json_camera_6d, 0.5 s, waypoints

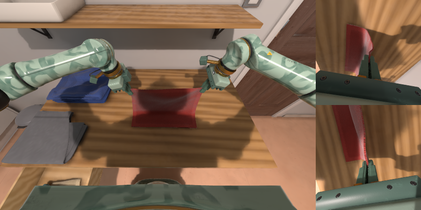R 208 -73 531, -26 46 85, 0 -88 48, 3. L -128 -62 529, 27 48 84, -3 -86 51, 3. Base. Head 0 54. Camera 1337, 0 -58 -81
{"right": {"position": [0.208, -0.073, 0.531], "rotation": [-0.966, -0.121, -0.229, -0.003, -0.879, 0.477], "gripper": 0.003}, "left": {"position": [-0.128, -0.062, 0.529], "rotation": [-0.964, 0.157, 0.216, -0.027, -0.862, 0.506], "gripper": 0.003}, "base": [0.000, 0.000, 0.000], "head": [-0.001, 0.950]}

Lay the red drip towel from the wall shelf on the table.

{"right": {"position": [0.208, -0.083, 0.600], "rotation": [-0.965, -0.126, -0.229, -0.001, -0.874, 0.486], "gripper": 0.000}, "left": {"position": [-0.128, -0.072, 0.598], "rotation": [-0.964, 0.160, 0.212, -0.025, -0.849, 0.527], "gripper": 0.000}, "base": [0.000, 0.000, 0.000], "head": [-0.001, 0.950]}
